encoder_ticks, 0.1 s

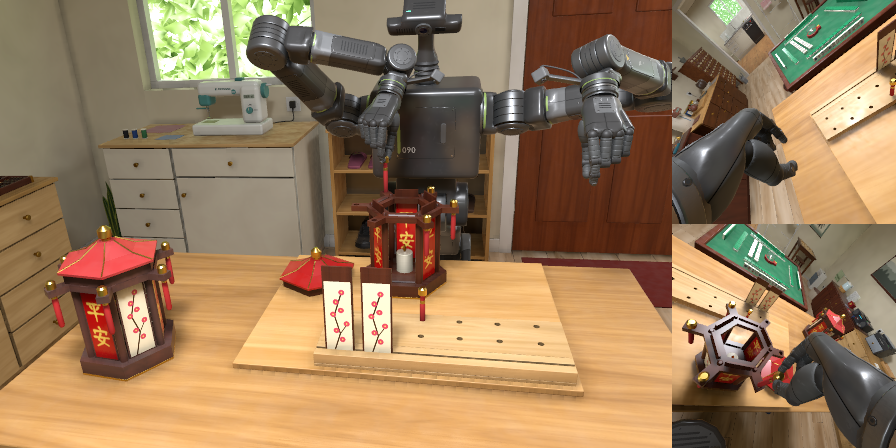R joints 139 26 -94 133 -84 98 -58, 329 -75 278, 5 -2 -100, 94 -34 5, 5, tips 15 31 124, 16 57 126, 7 45 62, -10 43 56, -22 42 51. L joints 126 66 -97 108 81 -76 43, 506 317 290, 6 -1 -100, -100 0 -6, 18, tips 15 -23 124, 15 -70 126, 6 -43 74, -10 -40 66, -22 -39 60. Torso joints 241. Base. Camera 1505 74 589, -91 -21 -37, -20 98 -6
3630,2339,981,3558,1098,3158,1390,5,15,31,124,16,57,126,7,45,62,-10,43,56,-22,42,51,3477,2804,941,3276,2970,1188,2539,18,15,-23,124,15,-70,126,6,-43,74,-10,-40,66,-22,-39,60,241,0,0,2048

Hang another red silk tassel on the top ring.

3624,2337,976,3564,1090,3155,1398,0,16,41,121,18,48,122,7,45,62,-10,43,56,-21,41,51,3477,2804,941,3276,2970,1188,2539,18,15,-24,124,15,-70,126,6,-44,74,-10,-40,66,-21,-39,59,241,0,0,2048
